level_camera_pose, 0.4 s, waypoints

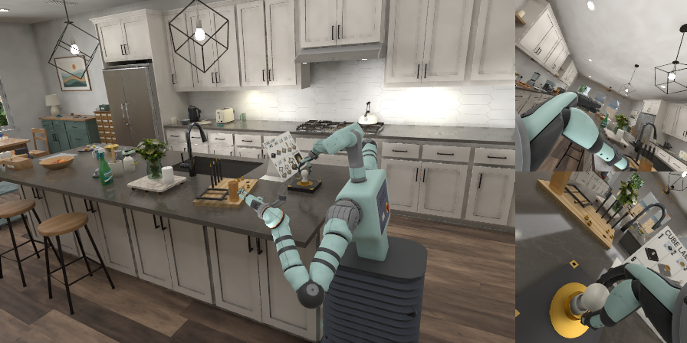R 260 681 2005, 1 100 0, -89 1 46, 51, tips 13 8 105, 20 71 105, 6 71 105. L -56 525 1299, -7 6 100, 91 42 4, 81, tips 13 10 103, 18 -89 104, 3 -89 105. Base. Camera 786, -2 31 95, 100 6 0
R565670751501600500411501546051t500500500i500500500m500500500 L486631575493506600591542504081t500500500i500500500m500500500 B500500500

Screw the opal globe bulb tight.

R565670752500600500406500465044t500505500i500496500m500496500 B500499500
